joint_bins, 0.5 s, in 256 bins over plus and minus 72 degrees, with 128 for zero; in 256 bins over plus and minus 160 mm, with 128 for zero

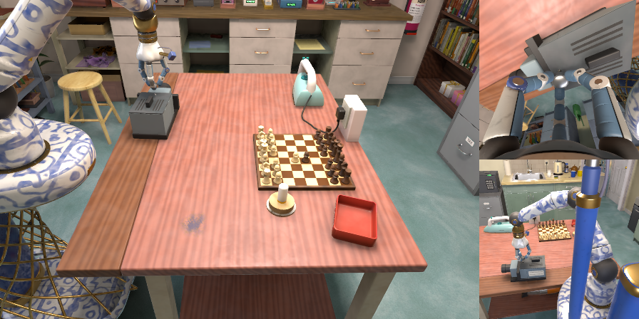R joints -15 40 54 97 -35 62 -135, 346 380 146, -1 0 -100, -83 -56 1, 21, tips 0 -18 146, 17 9 146, -15 10 146. Torso joints 497. Base. Camera 647 -691 637, 0 79 -61, 100 1 2

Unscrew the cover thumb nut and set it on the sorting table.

120 124 104 110 145 134 204 11 128 128 128 127 128 128 128 128 128 128 128 128 128
